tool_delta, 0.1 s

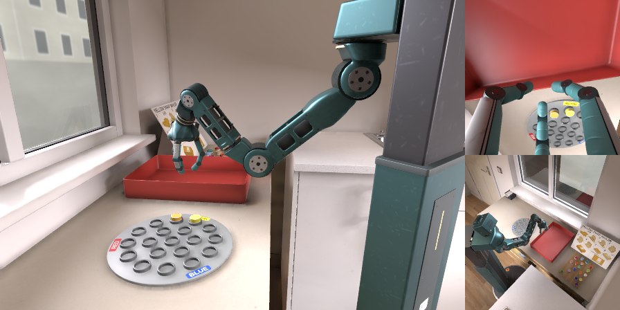R -155 302 915, 1 100 0, 67 -1 -74, 37, tips 0 -27 152, 23 13 152, -23 13 152. Base. Camera 1239, 0 27 96, 100 1 0

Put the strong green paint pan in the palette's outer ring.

R533453500501500514501t500500500i500500500m500500500 B500500500
